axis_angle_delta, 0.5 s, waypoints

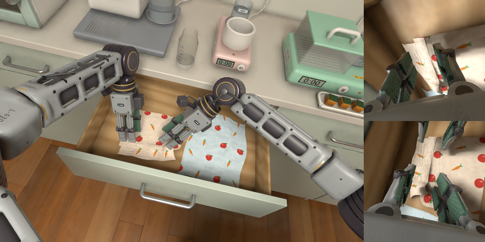R 525 326 749, -32 57 -76, 92 0 -39, 44. L 519 451 732, -38 -17 -91, 92 -2 -38, 44. Camera 188 304 1354, 55 -1 -83, 18 -98 13

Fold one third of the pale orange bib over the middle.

right position: 0.2 -0.3 4.5; rotation: -0.36 -0.93 0.08 14.9; gripper: 6.0
left position: 1.2 0.5 5.7; rotation: -0.01 -1.00 0.00 16.7; gripper: 6.0
